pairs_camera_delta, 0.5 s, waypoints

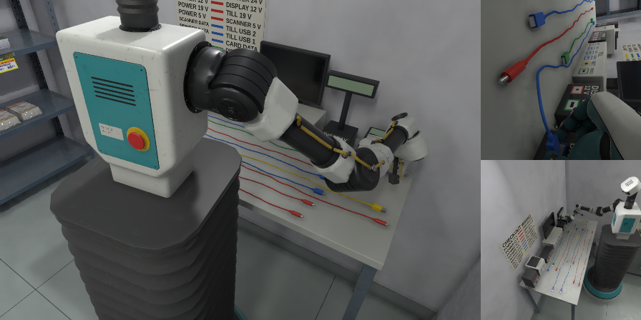R 439 -5 1144, 25 26 93, -89 -30 33, 7, tips 17 32 124, 16 63 125, 7 45 63, -10 43 56, -22 42 51. Base. Camera 695, 3 -81 -59

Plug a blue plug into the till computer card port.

position x=+0 y=+0 z=+0 rotation rx=+0.1 ry=+0.0 rz=+0.0 grip=+7 thumb thumb_x=-1 thumb_y=-6 thumb_z=+0 index index_x=-1 index_y=+4 index_z=+0 middle middle_x=+0 middle_y=-1 middle_z=+8 ring ring_x=+0 ring_y=-3 ring_z=+6 little little_x=+1 little_y=-2 little_z=+7 | base forward=+0 left=+0 turn_left=+0.0
